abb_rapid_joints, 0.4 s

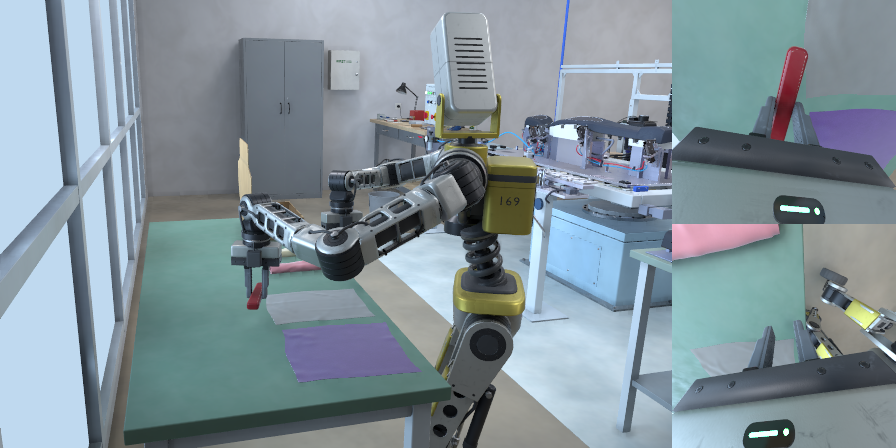R joints 67 40 -77 116 -103 92 -50, 368 -116 82, -5 7 -100, -84 -55 0, 28. L joints 59 39 -56 87 65 -100 -40, 497 233 78, 1 0 -100, -98 -19 -1, 25. Torso joints 453. Base. Camera 27 1472 580, 21 -95 -25, -97 -23 2
T_ROB_R: MoveAbsJ [67.5,40.2,-77.2,115.5,-102.5,92.1,-50.4], vmax, fine, tool0;
T_ROB_R: g_MoveTo 27.7;
T_ROB_L: MoveAbsJ [58.9,39.3,-56.5,87.5,65.2,-100.1,-40.1], vmax, fine, tool0;
T_ROB_L: g_MoveTo 24.9;
Set_torso [452.9];
Set_base [0.0,0.0,0.0];

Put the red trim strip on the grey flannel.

T_ROB_R: MoveAbsJ [67.4,40.2,-77.3,115.5,-102.7,92.0,-50.4], vmax, fine, tool0;
T_ROB_L: MoveAbsJ [57.3,37.1,-60.2,103.3,66.5,-102.9,-15.8], vmax, fine, tool0;
T_ROB_L: g_MoveTo 0.5;
